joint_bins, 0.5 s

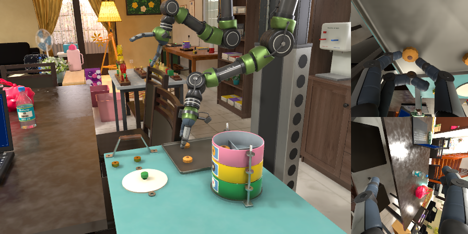R joints 12 -13 135 0 -109 0, 475 -306 1146, 79 -17 -59, 58 -12 80, 126, tips 0 -75 146, 12 74 147, -12 74 147. L joints -25 5 67 -40 -59 -78, 505 71 824, 15 -19 -97, 58 81 -7, 5, tips 0 21 146, 12 -23 148, -12 21 97. Torso joints 816. Base. Camera 1094 987 1288, -49 -81 -31, -85 53 -3

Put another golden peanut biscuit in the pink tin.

128 128 128 128 128 128 255 128 128 128 128 128 128 128 128 128 133 120 158 135 108 116 0 128 128 128 128 128 128 128 128 128 128 128 128 128
